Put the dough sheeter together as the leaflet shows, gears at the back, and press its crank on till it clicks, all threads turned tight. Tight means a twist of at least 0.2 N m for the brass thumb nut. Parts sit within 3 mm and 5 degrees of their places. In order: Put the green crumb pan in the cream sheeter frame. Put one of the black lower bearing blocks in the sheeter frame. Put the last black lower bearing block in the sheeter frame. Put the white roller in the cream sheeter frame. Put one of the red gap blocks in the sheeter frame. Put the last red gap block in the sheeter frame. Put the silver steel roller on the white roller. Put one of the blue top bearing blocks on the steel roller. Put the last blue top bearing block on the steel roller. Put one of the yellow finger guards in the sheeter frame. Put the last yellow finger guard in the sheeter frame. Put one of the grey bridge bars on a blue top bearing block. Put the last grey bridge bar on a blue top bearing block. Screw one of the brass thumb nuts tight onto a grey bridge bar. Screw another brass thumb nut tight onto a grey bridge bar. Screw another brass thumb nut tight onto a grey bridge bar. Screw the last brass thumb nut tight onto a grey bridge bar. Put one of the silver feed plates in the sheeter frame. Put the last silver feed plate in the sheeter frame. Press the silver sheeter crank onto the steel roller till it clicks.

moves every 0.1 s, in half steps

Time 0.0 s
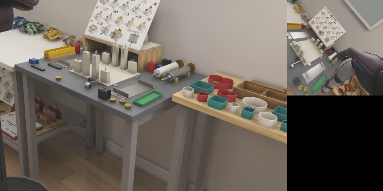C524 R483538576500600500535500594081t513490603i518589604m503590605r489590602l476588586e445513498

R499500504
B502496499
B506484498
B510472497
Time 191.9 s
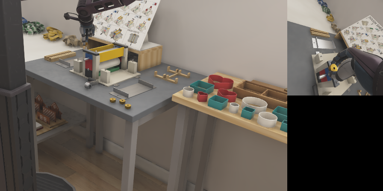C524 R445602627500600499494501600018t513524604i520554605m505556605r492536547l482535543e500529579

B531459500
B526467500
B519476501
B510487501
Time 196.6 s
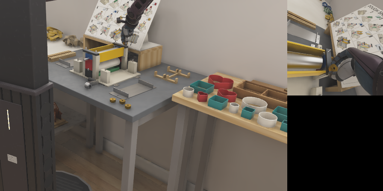C524 R487608668499600501468499595018t512523604i520554605m505555605r492536548l482535543e517521600

R491502524499500497500t500502500i500499500m500499500
R476500523t499500500i500502500m500502501
R465500514498502499500t499502499i500504500m500505501
R462502487t501506499
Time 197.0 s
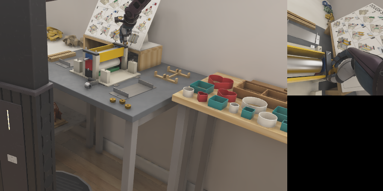C524 R484609670500600499469501595029t511513605i520554605m505555605r492536548l482535543e515523603

R473500464
R505498455i500502500r500499501l500500501
R534498462r500500503l500499503
R554500487r500498504l500498505
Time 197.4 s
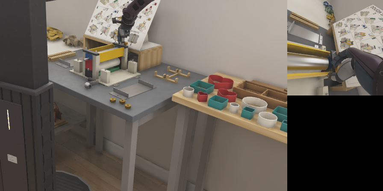C524 R484609663500600500469500595026t512520604i520557605m506560605r492536549l482534544e518524596

R566502513m499497500r500500503
R565504536499502497500m497490498l500499503e488464542
R550504547i498496500m497484497r500500502e481474550
R506502545i497489499m499494498e482504540
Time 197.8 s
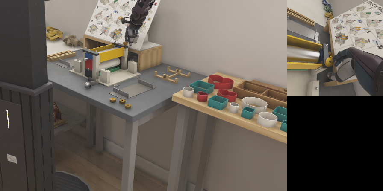C524 R494609669500600499469501595026t512520604i520560605m506557605r492535552l482533548e516518603

R463498535i499496500m499500500l501500501e491532513
R436498510i500499500m500502501r500500501l501500501
R430496488i500501500r500500501
R441496464t507502500l500500501
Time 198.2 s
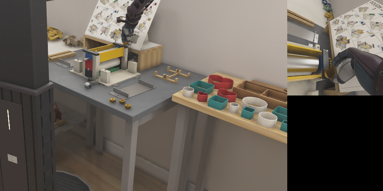C524 R486609671501600499469502595031t500514604i520557605m505557605r492535554l482533549e515525602

R457496451t514509501r500499501
R496496455t511511500
R533500465t502503500
R556502487r500499501
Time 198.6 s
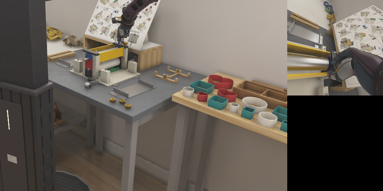C524 R483609663500600500469500595023t515522605i519557605m506559606r492534555l482532550e518526594

R567504511t498499500
R566504534m498490498
R550504547m497485497e486480546
R506500545i498490499m499494498e487512529
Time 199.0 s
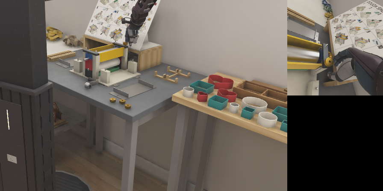C524 R494609669500600499469501595024t513521605i520560606m506557605r492533555l482532550e517521600

R464498533i500497500m499500500e488524519
R436498510e493532502
R428498487i500501500m500502501e500536483
R441496464e507530466
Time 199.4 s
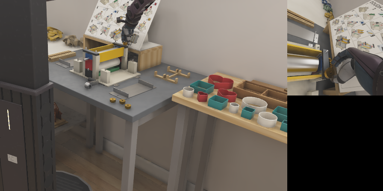C524 R486610671501600499469502595030t499514603i520557606m505557605r492533555l482532550e516527600

R457494451t514508501e512518458
R494496455t512512500e515502456
R531502465t503503500e515488461
R558502488t499500500e510474485
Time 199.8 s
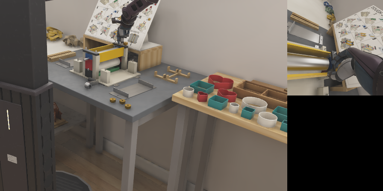C524 R483609663500600500469501595023t515523605i520558605m505559606r492533555l482532550e518528592

R568502511e503464514
R566504534m498491498e494466538
R550504547i498495499m497485496e487484544
R506502545i497489499m499494498
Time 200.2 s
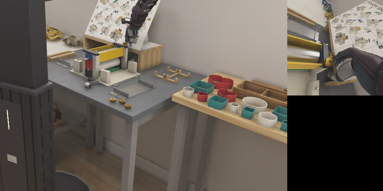C524 R494609669500600499469501595025t512521605i520560606m505557605r492533556l482532550e517523598

R464498533i499497500m500499500
R436496512m500502501
R430496488i501501500
R442498462t507502500
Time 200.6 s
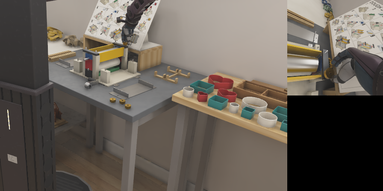C524 R486610672501600499469502595030t499515603i519557606m505557605r492533556l482532550e516527600

R456496449t514507501
R494496455t514512500
R531500465t504503500
R556502487t500501500
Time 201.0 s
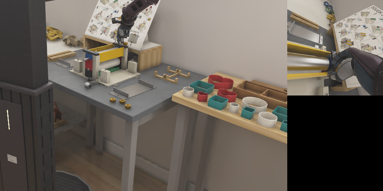C524 R483609663500600500469501595023t515522605i520557605m505559606r492533556l482532550e518529592

R568502511t498499500
R566504534t498499500m498491498
R549504547m498485497
R506502545i496490499m500494499
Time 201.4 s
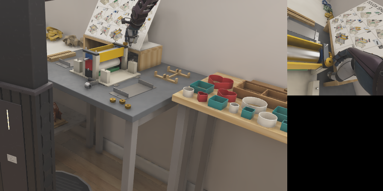C524 R494609669500600499469501595025t513521605i521560606m505558605r492533556l482532550e517523598

R465498536m500499500
R436496512i500499500m500502500
R428498485
R442498462i501501500
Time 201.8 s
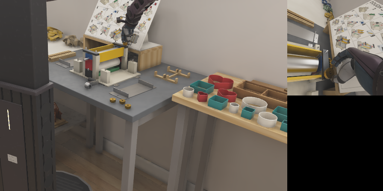C524 R486610672501600499469501595029t499515603i520557605m505557605r492533556l482532550e516527600

R457496451502500501500t514507501i500501500
R494496455t514512500
R531500465t504503500
R557502486t501500500
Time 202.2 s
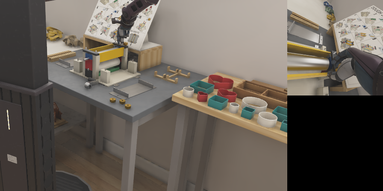C524 R483609663501600500469500595023t515522605i520558605m506559605r492533556l482532550e518529592

R568502511t498499500
R566502534t498499500m498491499
R549504547m497485497
R506502545i497489499m499494499e485502539
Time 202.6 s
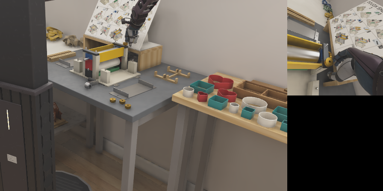C524 R494610669500600499469501595025t513521605i520560606m505558605r492533556l482532550e517524598

R465498536i499497499m500499500
R436496510m500502501
R428496485
R442498462m500501500
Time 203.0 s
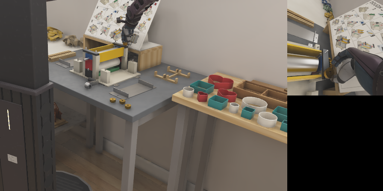C524 R486610672501600499469501595030t499515603i519557605m505557606r492533556l482532550e516528599

R457496451t514507501
R492496454t513512500
R531500465t503504500
R558502488t500501500
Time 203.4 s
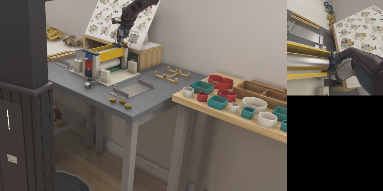C524 R483609663501600500469500595023t515522605i519557605m506559606r492533556l482532550e518530592

R568502511t498499500
R566502534m498491498
R554504544t499499500m497485497
R527502530i498490499m499494498
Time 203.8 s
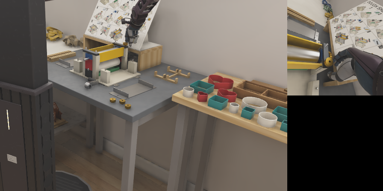C524 R494610669500600499469501595024t513522605i520560605m506557605r492533556l482532550e517524597

R506496513i500497500m499500500
Ri500500501m500502501
hold
Ri500501500
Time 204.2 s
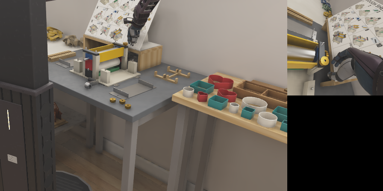C524 R495609670501600500469501595024t513521605i520557606m505557605r492533556l482532550e517524599

R498500499
R495500502
R476500512
R455500521
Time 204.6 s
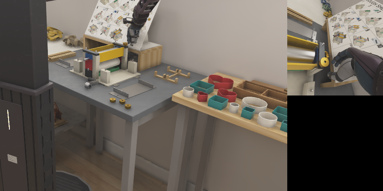C524 R495609671500600500469501595024t513521605i520558605m505557606r492533556l482532550e516525600

R437500508500500500500
R430500486
R442498462t507502500
R456496449t517505501
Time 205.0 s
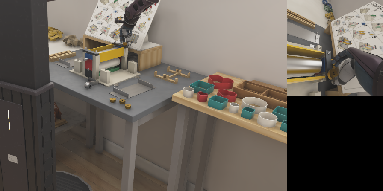C524 R484610670500600499469501595033t500512604i520558605m505557606r492533556l482532550e516530598

R490496453t517512500
R531500465t505504500
R559502486t500501500
R568502511t497499500m500499499
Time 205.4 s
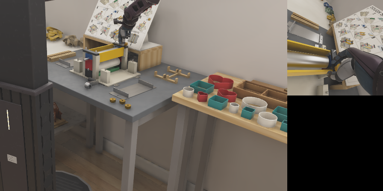C524 R485609663499600500468500595027t515522604i520558605m508565607r492533556l482532550e518528592

R566504534m498491497e495466536
R549504547i498495499m498485496e487476551
R504500545i497489499m499495499e486504537
R463498535i499497499m500500501e487522523
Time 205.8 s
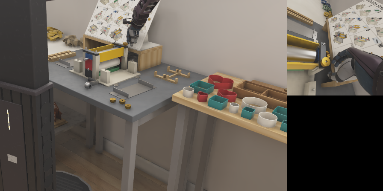C524 R494610671500600500469500595023t513521604i520558605m505556604r492533556l482532550e516525599

R438498510m500502501e492528503
R430496488i501501500e499528487
R441496464e507520471
R455496450t514507502
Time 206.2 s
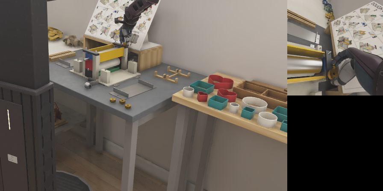C524 R484610669500600499469501595033t502512604i520557605m505557605r492533556l482532550e516530598

R492496454t515512500
R531500463t504504500
R559502486t501500500
R568502511t498499500
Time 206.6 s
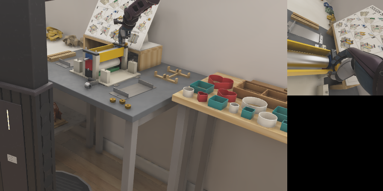C524 R485609663500600500468500595027t515522604i520557605m508566607r492533556l482532550e518528592

R564502535t498499500m498491498
R549504547m497485497
R505502543i497490499m499494499
R465498536i499497500m499499500
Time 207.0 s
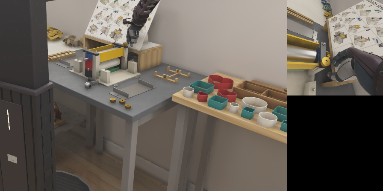C524 R494610671500600500469500595023t513521604i520558605m505556605r492533556l482532550e517525599

R436496512m500502500
R428498487i500501500
R442498462
R456496449t517506501
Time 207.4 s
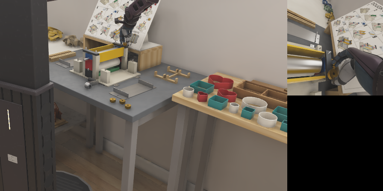C524 R484610670501600499469501595032t498513603i520557605m505557605r492533556l482532550e516530598

R486496452t519511501
R529500464t505504500
R559502486t500501500
R568502511t497499500
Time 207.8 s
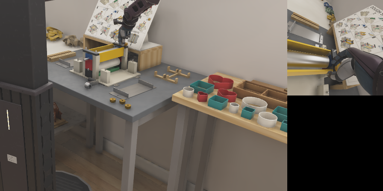C524 R484610663500600500468500595024t515522604i520558605m506561606r492533556l482532550e518529592

R569502537t498499500m497495499
R557504552m493487498
R521502536i497501500m497484497
R466506500i497495499m499496499
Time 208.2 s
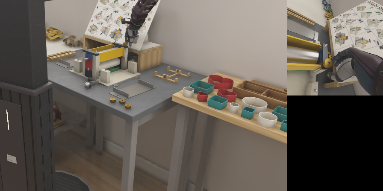C524 R492610669500600499468501595024t513521604i521559605m505556605r492533556l482532550e517525598

R458496488m500501500
hold
Ri501498500
Ri501500500
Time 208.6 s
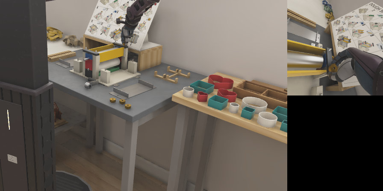C524 R487610668501600500469501595024t513521604i519557605m505557605r492533556l482532550e517528596

hold
hold
hold
R497498501
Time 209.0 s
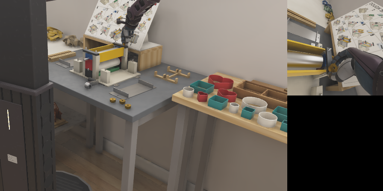C524 R487610668500600500469500595024t513521604i520558605m505557605r492533556l482532550e517528596

hold
hold
hold
Ri500496500m500496500
R496498499500502500500
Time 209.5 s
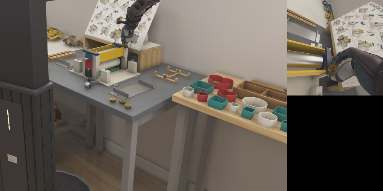C524 R487610668500600500469500595023t513521604i520556605m505556605r492533556l482532550e517528596

R496500499500514500500i500496500m500496500
R496500499500528500500m500495500
R497500497501536498500t501508498i499498499m500497499r500501499
R499498497501538498500t502517495i499494498m500494497r500500498l500500498
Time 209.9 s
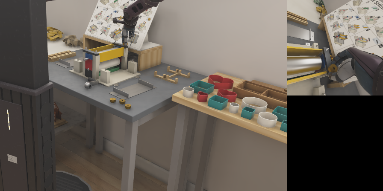C524 R487610668500600500489501599020t512521604i520554605m505554606r492534555l482532550e517533593

R498500499500538500500t503525492i498490497m500490495r500500497l501500498
R500498500500536500500t503519494i499492497m500490495
R500498500501536498500t503515496i499494498m500492496r500500498l501501498
R500498500501538498500t504516495m499491496r500500498
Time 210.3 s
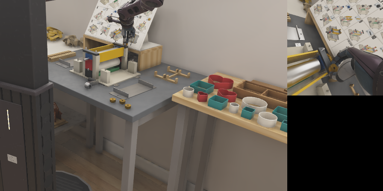C524 R487610668500600500515500599018t510523604i521552604m506555605r492533552l483533547e516538592

R500498500500538500500t505518494i498493498m499489495r500500498l500500498e493512508
R500498500500536500500t506520493i498492498m499488495r500500498l500500498
R502498501501536498500t507521493m499487495r500500498
R503498499501536498500t508521493r500500498l500500498
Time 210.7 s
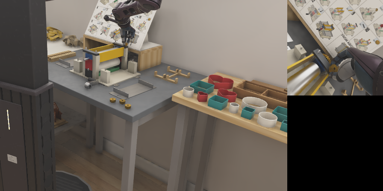C524 R487610668500600500541500591017t509524604i520551605m506555605r492533550l482533545e514541594

R503498497500522500500t509522492m498487494r499501498l500501498
hold
Rt510521493
R503498499499502497500
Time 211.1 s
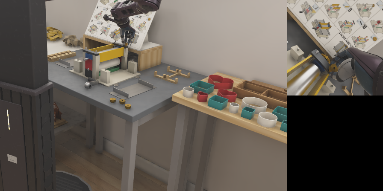C524 R487610668500600500546500589016t509524604i521552605m504554605r491534548l482534543e513542594

Rt511521493i497492497r500501499l500501499
hold
hold
R498500499500500500500
hold
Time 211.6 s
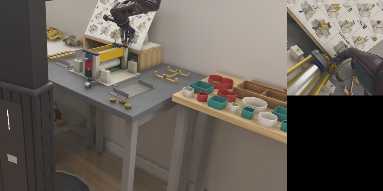C524 R487610668500600500546500589016t510524604i521552605m504554605r492535547l482535543e513542594

hold
hold
R498500499500500500500t511521492i497491496r500501499
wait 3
Rt508515495i498493498m501492497
R500498500t502504499i500498499m500497499
R503498499498502499500t500499500i500501500m500501500
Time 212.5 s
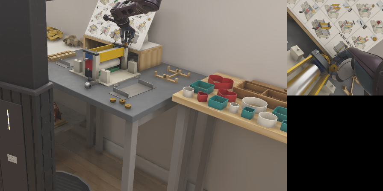C524 R487610668500600500546500589018t510523604i521553604m504555605r492536547l482535542e513542594

Rt500497500i500504500m499503500
Rt500495500i500505500m500506500r500500501
Rt501492500i500509500m501508500l500499502
Rt502493500r500498505l500499503
